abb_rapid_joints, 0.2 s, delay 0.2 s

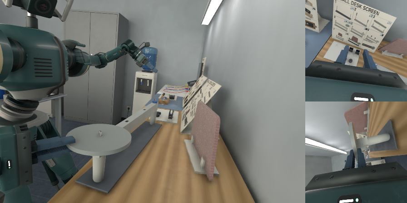R joints -6 101 -40 120 -132 -49 109, 380 -273 133, 61 79 0, -1 1 -100, 10. L joints 112 97 -88 130 -114 69 45, 442 424 289, 81 13 -57, 16 -99 1, 44. Torso joints 352. Base. Camera 615 -601 337, -16 96 -22, 98 19 11
T_ROB_R: MoveAbsJ [-6.2,100.6,-40.3,119.8,-132.4,-48.7,108.8], vmax, fine, tool0;
T_ROB_R: g_MoveTo 9.6;
T_ROB_L: MoveAbsJ [112.4,97.5,-88.3,129.5,-114.2,68.6,44.6], vmax, fine, tool0;
T_ROB_L: g_MoveTo 43.8;
Set_torso [351.9];
Set_base [0.0,0.0,0.0];

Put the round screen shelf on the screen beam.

T_ROB_R: MoveAbsJ [-6.4,100.2,-40.2,119.6,-132.8,-48.2,108.6], vmax, fine, tool0;
T_ROB_R: g_MoveTo 33.6;
T_ROB_L: MoveAbsJ [112.4,97.4,-88.3,129.5,-114.2,68.6,44.7], vmax, fine, tool0;
Set_base [0.0,0.2,0.0];
